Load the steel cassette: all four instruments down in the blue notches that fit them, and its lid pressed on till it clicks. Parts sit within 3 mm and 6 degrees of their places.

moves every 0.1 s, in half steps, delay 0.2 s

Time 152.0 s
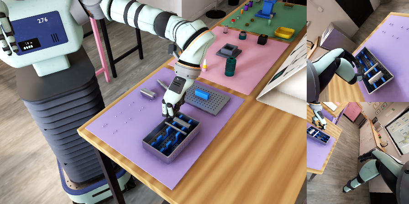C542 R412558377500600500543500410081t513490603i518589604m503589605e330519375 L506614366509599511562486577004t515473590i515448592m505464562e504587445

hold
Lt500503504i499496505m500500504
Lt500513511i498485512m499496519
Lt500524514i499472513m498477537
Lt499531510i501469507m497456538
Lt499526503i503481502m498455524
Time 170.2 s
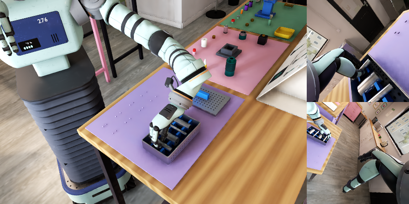C542 R412558377500600500543500410081t513490603i518589604m503589605e330519375 L493629353485597483567522571007t513473605i517454605m504454606e498603444

hold
L498496503t500491497i500505498m501505497
Lt500497499i500501499m500501499
L499496502t500501500i500499500m500499500
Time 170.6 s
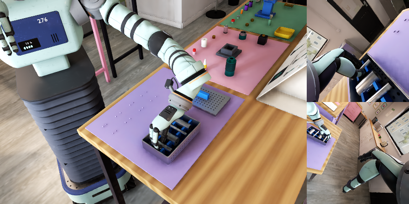C542 R412558377500600500543500410081t513490603i518589604m503589605e330519375 L493629353485597483567523571007t513474605i518454605m503455606e498604443

Lt500501500i500498500m500498500
Lt500502500i500498500m500498500
L498494503t500502500i500497500m500497500
L499484504t500504500i500494500m500494500
L499468504t500501500m500493500
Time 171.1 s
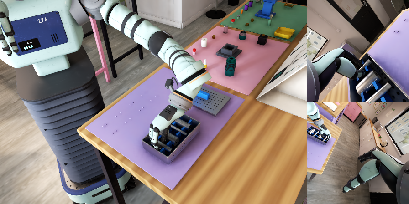C542 R412558377500600500543500410081t513490603i518589604m503589605e330519375 L493629353485597483567522571011t513476605i518452605m503453605e498604444

L502448508t500499500m500495500
L509436518t500497500
L527450542504498498500
L544472566509498494500
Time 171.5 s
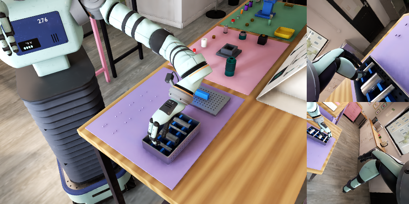C542 R412558377500600500543500410081t513490603i518589604m503589605e330519375 L494623354485597483567522571019t512478605i518447605m503446605e499601444

L554488580509498494500
L556496584509498494500
L556496584509496494500
L554498585509496494500
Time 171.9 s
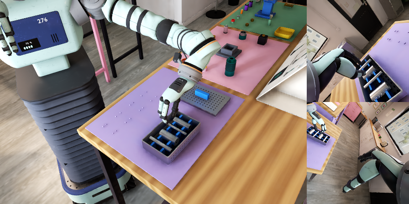C542 R412558377500600500543500410081t513490603i518589604m503589605e330520375 L501616364489598486567518572017t512476605i518446605m503446605e506597454

L555498586510498492500
L556498584510498492500
L554498580509498494500
L549500577509498494500
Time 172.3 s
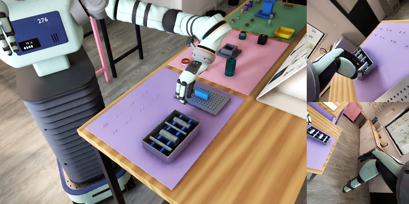C542 R412558377500600500543500410081t513490603i518589604m503589605e330520375 L514616383494599492565510575017t512476605i518446605m503446605e511594470

L541508564508498496500
L529518546507498497500
L515518525
L503514509
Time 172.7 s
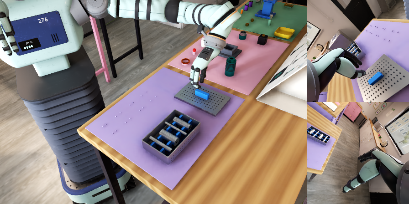C542 R412558377500600500543500410081t513490603i518589604m503589605e330520375 L527617402499600498564502577017t512476605i518446605m503446605e513590482

L498508503501500498500
hold
hold
hold
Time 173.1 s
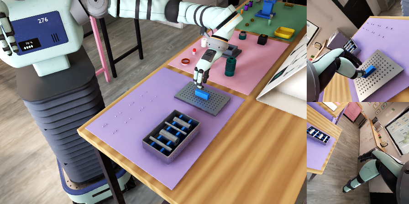C542 R412558376500600500543500410081t513490603i518589604m503589605e330520375 L530621405500600500564500577017t512476605i518446605m503446605e512591484

L499498502
hold
L497496501
hold
hold
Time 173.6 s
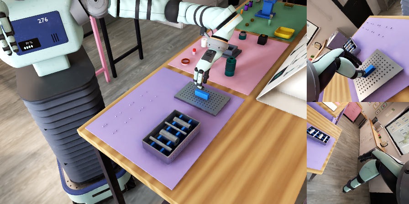C542 R412558377500600500543500410081t513490603i518589604m503589605e330520375 L530621405500600500564500577017t512476605i518446605m503446605e512591484

hold
L497514501t500505500i500495501m500495500
L496532499t500506500i500493501m500494500
L496536499i500494500
L496534502
L498524503
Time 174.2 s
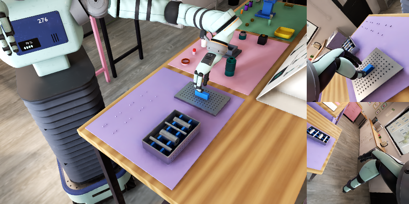C542 R412558377500600500543500410081t513490603i518589604m503589605e330520375 L530625405500600500564500577024t512479605i518442606m503442605e512593484

L497514501
L497506501
hold
hold
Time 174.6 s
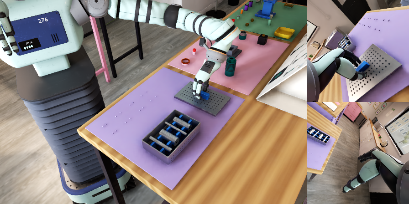C542 R412558377500600500543500410081t513490603i518589604m503589605e330520375 L530632405500600500564500577029t512481605i518440605m503440606e511597484

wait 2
L497498501t500493500i500505500m501506500
hold
Lt500493500i500505500m500506500
Lt500494500i500505500m500506500
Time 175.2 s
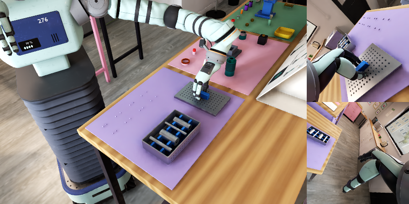C542 R412558377500600500543500410081t513490603i518589604m503589605e330520375 L530632405500600500564500577024t512479605i518442605m503442606e511597484

Lt500494500i500505500m500506500
Lt500496500i500505500m500506500
Lt500499499i500505500m500502499
Li500505500m500501499
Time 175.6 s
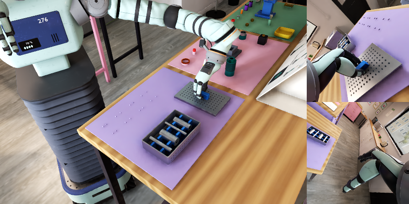C542 R412558377500600500543500410081t513490603i518589604m503589605e330520375 L530632405500600500564500577012t512473605i518448605m504449606e511597484

Lt501492498i500502499m500503498
Lt501486496i500504498m500505498
Lt502482495i499507497m500506498
Li499508497
L496490502m500507498
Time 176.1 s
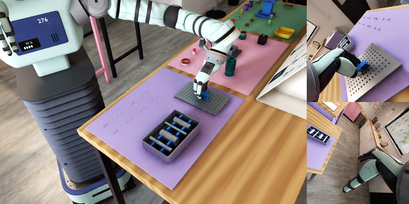C542 R412558377500600500543500410081t513490603i518589604m503589605e330520375 L530632405500600500564500577010t512472605i518450605m503449606e511597484

L496482502
L497478501i500509497
L497476501
L496464502
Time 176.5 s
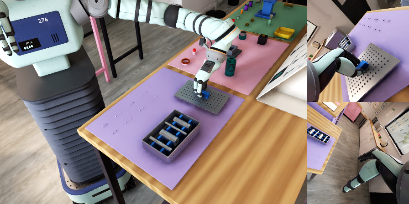C542 R412558377500600500543500410081t513490603i518589604m503589605e330520375 L530630405500600500563500577009t513471605i517449605m503450606e511596484

L496448502
L497430501
L495422497500498500500
L487432484500484500500
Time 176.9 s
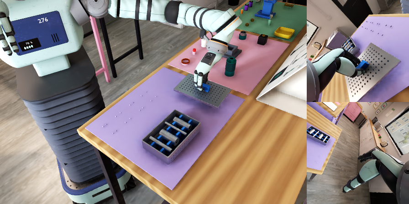C542 R412558377500600500543500410081t513490603i518589604m503589605e330520375 L530622405500600500564500577009t513471605i518449605m503450606e512592484

L480448469500470500500t500484495m501507497
L474470456500456500500
L471486446500446500500e499506487
L467492441498442499500
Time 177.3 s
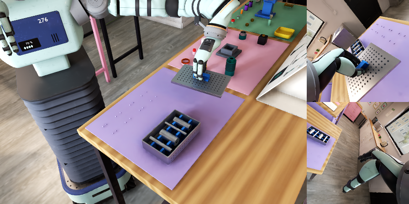C542 R412558377500600500543500410081t513490603i518589604m503589605e330520375 L528610401500600500554499584009t513471605i518449605m503450606e513585483

L467496439497442501500
L467496439497442501500
L466496440498442499500
L466496440498442499500
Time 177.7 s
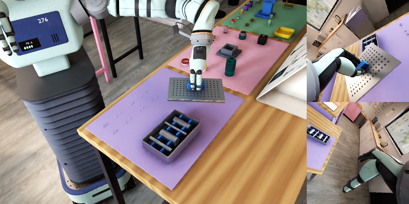C542 R412558377500600500543500410081t513490603i518589604m503589605e330520375 L521609386499600501508499600009t513471605i518449605m503450606e513585479

L466496440498440499500
L465494438498440499500
L467494439498442496500
L469498445498444496500
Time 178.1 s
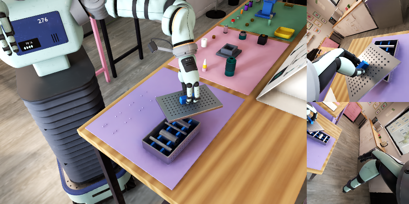C542 R412558377500600500543500410081t513490603i518589604m503589605e330520375 L514609373499600501463499593009t513471605i518449605m503450606e512583468

L472500452498448499500
L477506463498460499500
L482514473499476497500
L487516487501488498500
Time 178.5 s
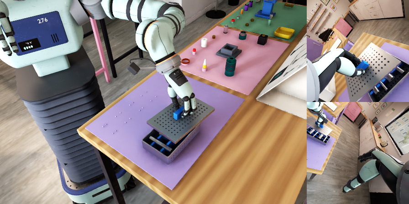C542 R412558376500600500543500410081t513490603i518589604m503589605e330519375 L508609361499600500429500571009t513471605i518449605m503450606e507582451

L493512496
L497508501
hold
hold
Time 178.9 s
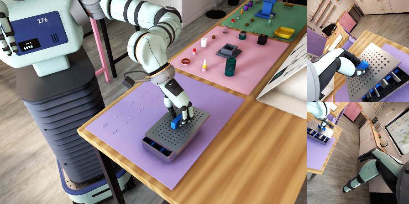C542 R412558377500600500543500410081t513490603i518589604m503589605e330519375 L507613358500600500424500565009t513471605i518449605m503450606e504583445

hold
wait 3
L491506506503502502500
L486516510507504504500
L485520512508504503500
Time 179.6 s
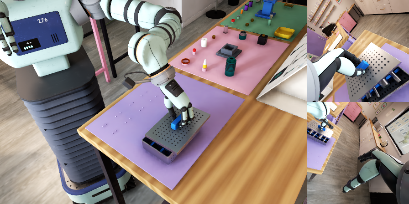C542 R412558377500600500543500410081t513490603i518589604m503589605e330520375 L507614358500600500424500565009t513471605i518449605m503450606e504584445

L486520510508504503500
L490516508505504503500
L494512505503502502500
L496510502
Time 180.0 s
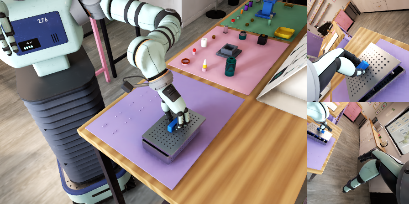C542 R412558377500600500543500410081t513490603i518589604m503589605e330520375 L504619360498600506426494567009t513471605i518449605m503450606e504586445

L496508502
L496504502
L496500502
L494498505
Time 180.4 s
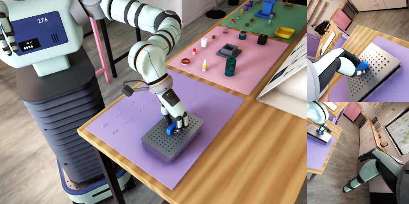C542 R412558377500600500543500410081t513490603i518589604m503589605e330520375 L503622360496600507427492567009t513471605i518449605m503450606e504587446

L493498507
L492496509
L490494508
L493496503
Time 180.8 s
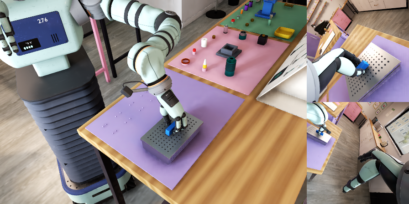C542 R412558377500600500543500410081t513490603i518589604m503589605e330519375 L503623361496600507427492567009t513471605i518449605m503450606e504588446

L494496501
L496494502
L498494506t499485494
hold
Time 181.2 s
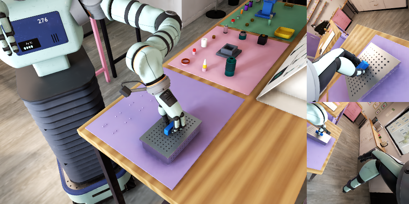C542 R412558377500600500543500410081t513490603i518589604m503589605e330520375 L502623361497600507427492567009t513471605i518449605m503449606e505588446

L496494502499500497500
L493496503496500495500
L492498504495500494500
L493500503495500494500
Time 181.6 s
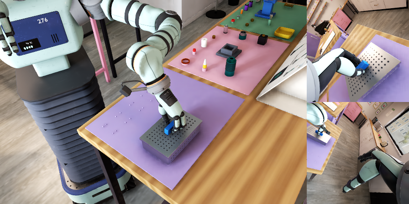C542 R412558376500600500543500410081t513490603i518589604m503589605e330519375 L502623362497600507426493567009t512471605i518449605m503449606e505588447

L494500501496500495500
L497500501
hold
hold
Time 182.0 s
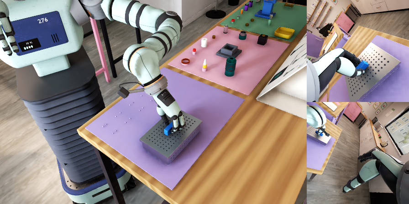C542 R412558377500600500543500410081t513490603i518589604m503589605e330519375 L502624362502600503426499567009t512471605i518449605m503449606e505589448

hold
hold
L499506502t501485495
L499516502
L496520502
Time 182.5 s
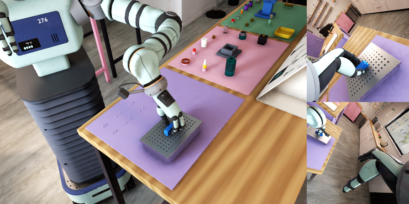C542 R412558377500600500543500410081t513490603i518589604m503589605e330520375 L502625362502600503426499567009t512471605i518449605m503449606e505589448

L497526501
L499526502t502484495m500507497
hold
L497516501
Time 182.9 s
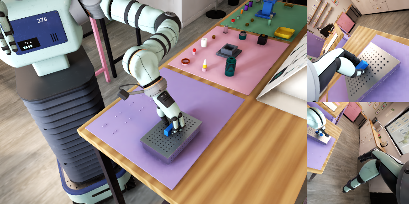C542 R411557377500600500543500410081t513490603i518589604m503589605e330520375 L502625362503600503426500567009t512471605i518449605m503450606e505590448

L499508502
L499500502
L496492502
L496490502
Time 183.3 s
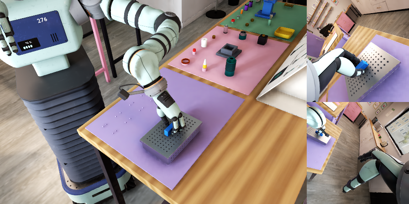C542 R412558377500600500543500410081t513490603i518589604m503589605e330520375 L502625362502600503426499567009t512471605i518449605m503449606e505590448

L496490502
hold
hold
hold
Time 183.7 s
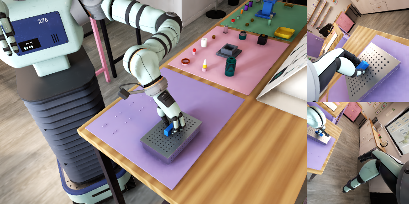C542 R412558376500600500543500410081t513490603i518589604m503589605e330520375 L502625362502600504426499567009t512471605i518449605m503449606e505589448

L497494501498500499500t501492498i500504499m500504499
L497496501t500501500i500501500m500501500
Li500499500m500499500
L496494502t500501500i500498500m500498500
L496482502t500501499i500498499m500498499
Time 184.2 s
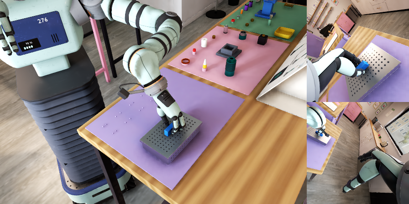C542 R412558377500600500543500410081t513490603i518589604m503589605e330519375 L502625362502600503426500567011t512472605i518448606m503449607e505589448

L499464502t500503500i500497500m500497500
L498444503t500508499i500492500m500493499
L493430507t500513499i500487500m500488499
L480424515t501516499i500484499m501485499
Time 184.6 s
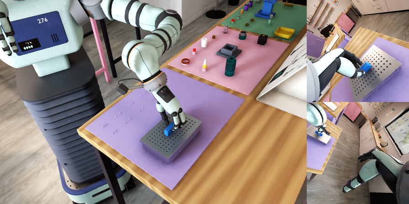C542 R412558377500600500543500410081t513490603i518589604m503589605e330519375 L502621362502600503426500567015t512474605i518446605m503446606e505587448

L469422525i500489500
L460428533
L455436537
L460446533
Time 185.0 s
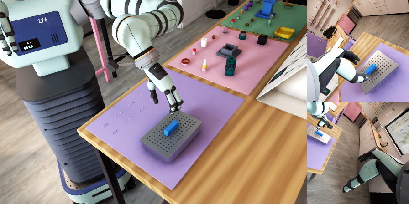C542 R412558377500600500543500410081t513490603i518589604m503589605e330520375 L497603366502600502426500568047t513490604i518430605m503431605e506579448

L468458526
L478472519
L486482510
L491490506
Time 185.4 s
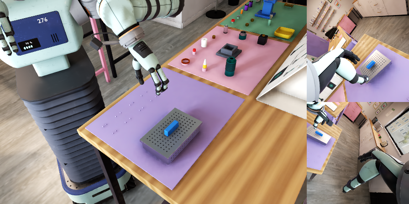C542 R412558377500600500543500410081t513490603i518589604m503589605e330520375 L489593372503600502426500568050t513492604i518429606m504430605e507570449

hold
hold
hold
hold
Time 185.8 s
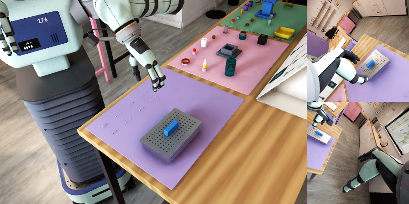C542 R412558377500600500543500410081t513490603i518589604m503589605e330520375 L488592373502600503426500568050t513492604i518429606m504430605e507568450

hold
hold
hold
hold
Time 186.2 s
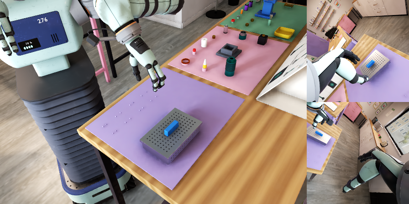C542 R412558377500600500543500410081t513490603i518589604m503589605e330520375 L488592373502600503426500567050t513492604i518429606m504430605e507568450

hold
hold
hold
hold
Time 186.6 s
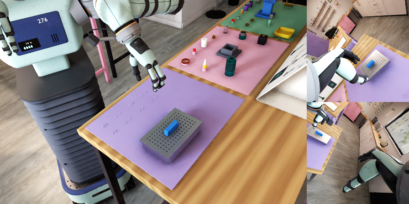C542 R412558377500600500543500410081t513490603i518589604m503589605e330520375 L488592373502600503426500567050t513492604i518429606m504430605e507568450

done
